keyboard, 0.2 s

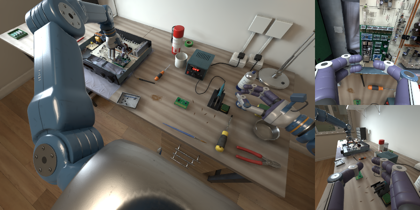R 295 366 268, -56 17 81, 82 0 57, 19, tips 0 -18 145, 12 17 147, -12 18 147. L -225 524 640, 11 99 -6, 50 0 87, 22, tips 0 20 130, 12 -19 131, -12 -19 130. Camera 606, -1 86 52, 100 1 0

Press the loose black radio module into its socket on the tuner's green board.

L> z4
